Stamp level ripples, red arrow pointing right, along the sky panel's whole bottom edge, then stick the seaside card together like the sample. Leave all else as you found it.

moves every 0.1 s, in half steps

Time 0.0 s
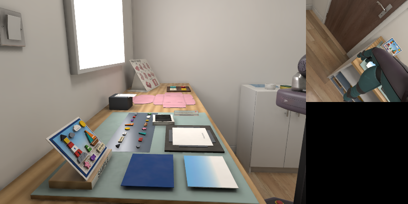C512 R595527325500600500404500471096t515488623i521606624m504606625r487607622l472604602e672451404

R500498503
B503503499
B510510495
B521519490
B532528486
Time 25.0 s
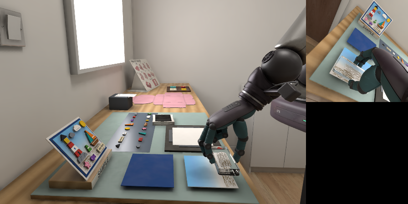C512 R539559364500600500401500511039t516519624i524573625m507573625r490543556l478542551e622440376

R466470636500508500500
R462476645500508500500
R462482648500510500500
R462486651500510500500
R462488651500508500500
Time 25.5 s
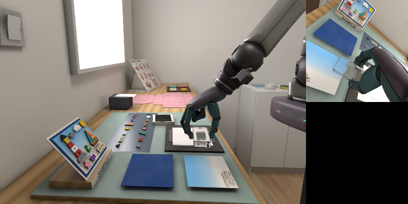C512 R533556389500600500401500516039t516519624i524573625m507573625r490543556l478542551e615435388

R461490653502508501500
R461492653502508501500
R462492651502508501500
R464494645500508500500
R467494639499508502500
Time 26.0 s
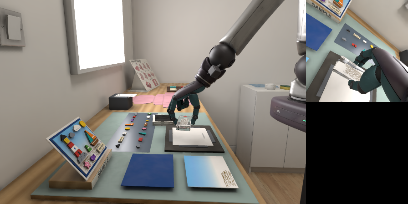C512 R524555420501600500402500521039t516519624i524573625m507573625r490543556l478542551e605433404

R467496632499508502500
R468496628499508502500
R468498628502508501500
R467500632502508501500
R466500636500508500500
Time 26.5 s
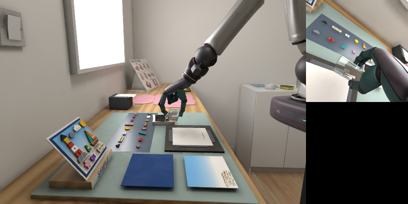C512 R518555444500600500403500526039t516519624i524573625m507573625r490543556l478542551e599434425

R465504641499508502500
R464506645499510502500
R467512632t501520495
R474518610499508502500
R483516573
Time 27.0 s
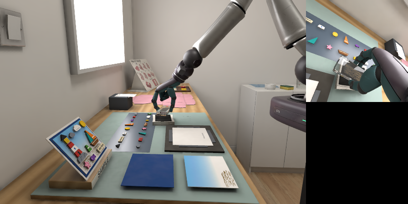C512 R511557468500600500405500530039t515519624i524573625m507573625r490543556l478542551e598440451

R493508541
hold
hold
hold
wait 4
R502498497
